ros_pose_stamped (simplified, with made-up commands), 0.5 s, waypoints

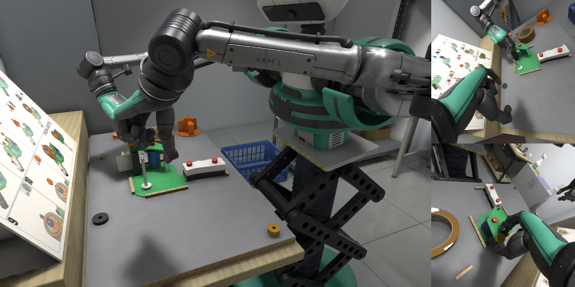R 548 -103 112, 0 0 -100, -56 83 0, 35, tips 15 21 125, 24 71 125, 6 72 125, -10 40 66, -21 39 59. L 526 199 212, 1 -1 -100, -35 94 -1, 37, tips 15 -11 113, 15 -83 114, 7 -44 74, -10 -40 66, -21 -39 60. Base. Camera 587 643 440, -33 -84 -43, -93 36 -1
right_pose: {position: {x: 0.5482, y: -0.1026, z: 0.1122}, orientation: {x: 0.290, y: -0.957, z: 0.000, w: 0.002}}
right_gripper: {position: 0.0353}
right_thumb: {thumb_x: 0.0148, thumb_y: 0.0215, thumb_z: 0.1246}
right_index: {index_x: 0.0236, index_y: 0.0714, index_z: 0.1251}
right_middle: {middle_x: 0.0058, middle_y: 0.0720, middle_z: 0.1250}
right_ring: {ring_x: -0.0095, ring_y: 0.0400, ring_z: 0.0661}
right_little: {little_x: -0.0211, little_y: 0.0388, little_z: 0.0594}
left_pose: {position: {x: 0.5263, y: 0.1992, z: 0.2121}, orientation: {x: -0.180, y: 0.984, z: -0.005, w: 0.003}}
left_gripper: {position: 0.0372}
left_thumb: {thumb_x: 0.0149, thumb_y: -0.0110, thumb_z: 0.1133}
left_index: {index_x: 0.0148, index_y: -0.0826, index_z: 0.1140}
left_middle: {middle_x: 0.0065, middle_y: -0.0438, middle_z: 0.0744}
left_ring: {ring_x: -0.0097, ring_y: -0.0402, ring_z: 0.0657}
left_little: {little_x: -0.0215, little_y: -0.0391, little_z: 0.0598}
base: {forward: 0.0000, left: 0.0000, turn_left: 0.000}

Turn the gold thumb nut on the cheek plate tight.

right_pose: {position: {x: 0.5485, y: -0.1028, z: 0.1115}, orientation: {x: 0.202, y: -0.979, z: -0.001, w: 0.003}}
right_gripper: {position: 0.0044}
right_thumb: {thumb_x: 0.0163, thumb_y: 0.0430, thumb_z: 0.1198}
right_index: {index_x: 0.0224, index_y: 0.0599, index_z: 0.1236}
right_middle: {middle_x: 0.0058, middle_y: 0.0606, middle_z: 0.1224}
right_ring: {ring_x: -0.0095, ring_y: 0.0400, ring_z: 0.0636}
right_little: {little_x: -0.0211, little_y: 0.0393, little_z: 0.0575}
left_pose: {position: {x: 0.5263, y: 0.1992, z: 0.2122}, orientation: {x: -0.180, y: 0.984, z: -0.005, w: 0.003}}
left_gripper: {position: 0.0371}
left_thumb: {thumb_x: 0.0139, thumb_y: -0.0110, thumb_z: 0.1130}
left_index: {index_x: 0.0149, index_y: -0.0825, index_z: 0.1140}
left_middle: {middle_x: 0.0065, middle_y: -0.0438, middle_z: 0.0745}
left_ring: {ring_x: -0.0097, ring_y: -0.0400, ring_z: 0.0653}
left_little: {little_x: -0.0209, little_y: -0.0388, little_z: 0.0594}
